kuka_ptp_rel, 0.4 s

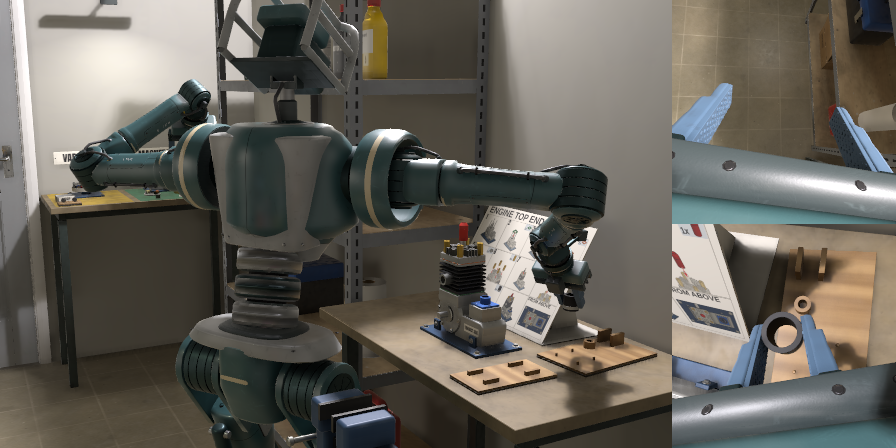R joints 84 81 -111 109 -137 40 63, 489 -432 129, 62 -9 -78, -15 -99 0, 32. L joints 122 101 -86 126 -115 105 59, 339 530 422, 46 49 -74, 72 -69 0, 95. Torso joints 418. Base. Camera -1178 -864 612, 83 52 -18, 53 -85 -1

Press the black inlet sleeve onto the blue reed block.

R: PTP_REL {A1 4.82, A2 -2.49, A3 -2.70, A4 13.75, A5 -3.11, A6 6.31, A7 1.60}
R: GRIP(18.7)
L: PTP_REL {A1 -0.04, A2 0.08, A3 -0.06, A4 0.05, A5 -0.04, A6 -0.09, A7 0.01}
